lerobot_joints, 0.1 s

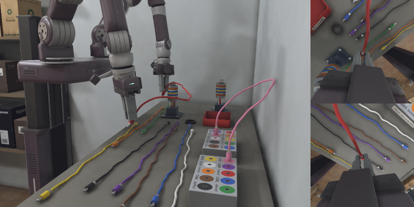R joints 24 31 18 117 39 14 -106, 381 -295 1048, 11 12 -99, 69 -73 -1, 13. L joints 19 29 18 124 53 15 -121, 354 241 1050, 6 -20 -98, -77 -63 8, 13. Torso joints 886. Base. Camera 678 -1088 1257, -26 94 -20, 96 27 0
{"right_j1.pos": 24.2, "right_j2.pos": 31.1, "right_j3.pos": 17.7, "right_j4.pos": 117.3, "right_j5.pos": 39.0, "right_j6.pos": 13.9, "right_j7.pos": -105.5, "right_grip.pos": 14, "left_j1.pos": 19.1, "left_j2.pos": 29.1, "left_j3.pos": 17.7, "left_j4.pos": 124.1, "left_j5.pos": 52.8, "left_j6.pos": 15.1, "left_j7.pos": -121.2, "left_grip.pos": 14, "t1.pos": 885.8, "forward.pos": 0.0, "left.pos": 0.0, "turn_left.pos": 0.0}

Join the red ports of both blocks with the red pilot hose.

{"right_j1.pos": 31.9, "right_j2.pos": 29.2, "right_j3.pos": 24.9, "right_j4.pos": 107.5, "right_j5.pos": 54.4, "right_j6.pos": 20.9, "right_j7.pos": -122.0, "right_grip.pos": 0, "left_j1.pos": 13.9, "left_j2.pos": 21.4, "left_j3.pos": 31.7, "left_j4.pos": 115.3, "left_j5.pos": 77.8, "left_j6.pos": 19.3, "left_j7.pos": -134.4, "left_grip.pos": 0, "t1.pos": 885.8, "forward.pos": 0.0, "left.pos": 0.1, "turn_left.pos": 0.0}
